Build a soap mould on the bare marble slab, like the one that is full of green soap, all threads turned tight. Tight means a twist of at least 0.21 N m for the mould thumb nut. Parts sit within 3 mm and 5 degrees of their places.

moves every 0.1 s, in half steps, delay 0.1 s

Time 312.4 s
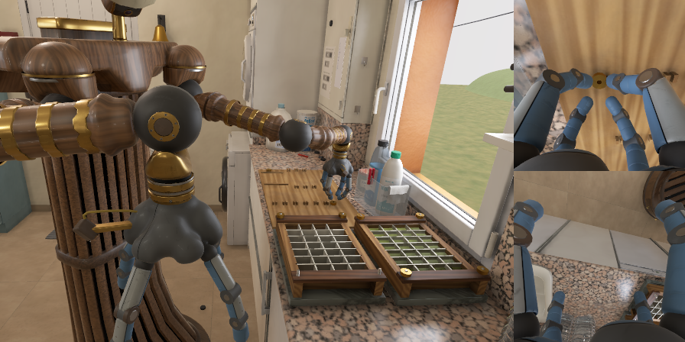C520 R476591355500600500545500589196t500390679i609500679m500609679r391500679e372534355 L597658605500600500430500428036t500528679i527500679m500472679r472500679e536567525

L497534503
L498526502e502510508
L498512502
hold
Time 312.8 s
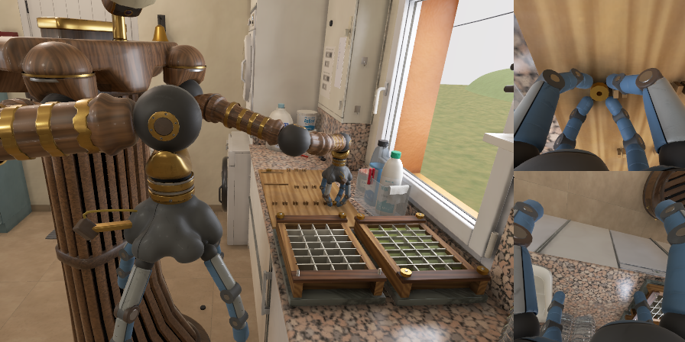C520 R476591355500600500545500589196t500390679i609500679m500609679r391500679e372533355 L598664605500600500430500428036t500528679i527500679m500472679r472500679e535571526

L498500502
hold
Lt500497500i498500500m500503500r502500500
Lt500495500i495500500m500505500r504500500
Lt500495500m500505500
Lt500495500i495500500m500505500r505500500
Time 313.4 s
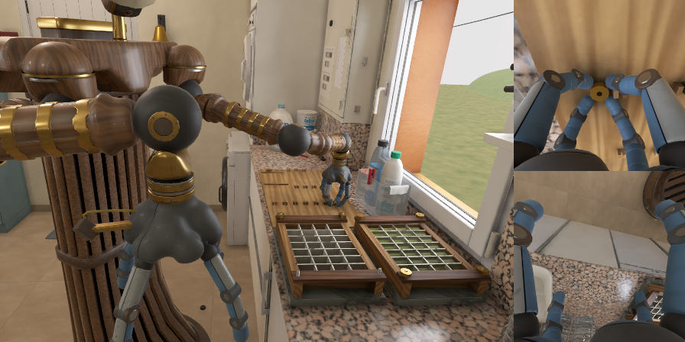C520 R476591355500600500545500589196t500390679i609500679m500609679r391500679e372534355 L597664605500600500430500428032t500525679i526500679m500474679r474500679e535571526

Lt500495500i495500500m500505500r505500500
Lt500500499i495500500m500506500r505500500
Lt500498499i497500499m500503499r502500499
Lt500494497i493500496m500508496r507500496
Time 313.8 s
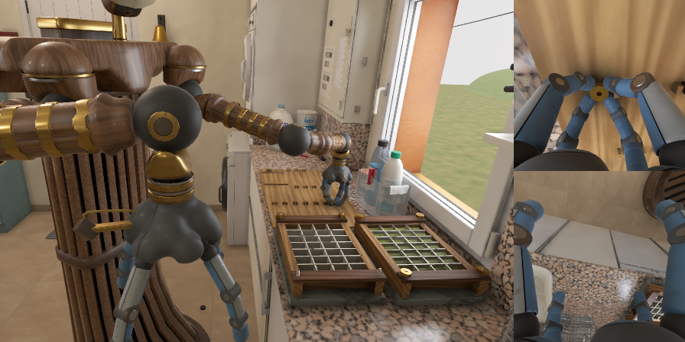C520 R476591355500600500545500589196t500390679i609500679m500609679r391500679e372533355 L598664606500600500430500428025t500522680i522500680m500478680r478500680e535571525

Lt500490495i488500492m500512492r512499493
Lt500490495i486500492m500514492r513499493
L498498502i487500493r513500493
L498484500
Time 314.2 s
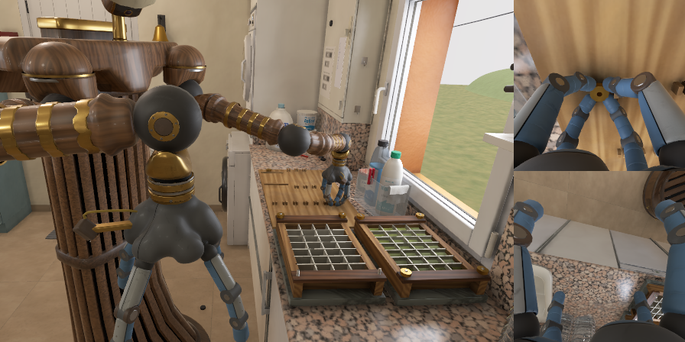C520 R476591355500600500545500589196t500390679i609500679m500609679r391500679e372534355 L598665605500600500430500428022t500521678i521500678m500479679r478500678e535571525

L499466496500494500500
L495452470500474500500
L491446443500450500500e483460451
L490448418500432500500e471458435
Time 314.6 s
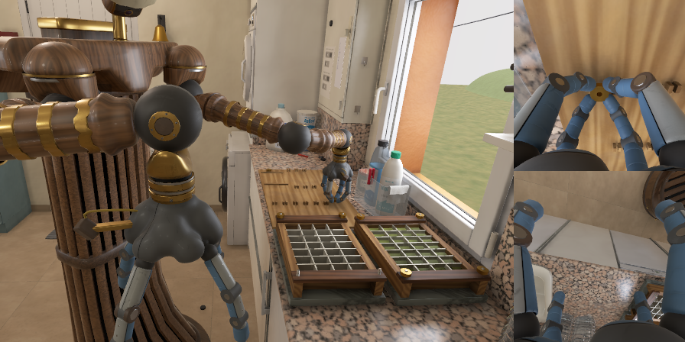C520 R476591355500600500545500589196t500390679i609500679m500609679r391500679e372533355 L597658603500600500437500423022t500521678i521500678m500479679r479500678e534568522

L487452407500422500500e464462430
L486458403500420500500e460464431
L486464405498420502500
L489466406498420502500
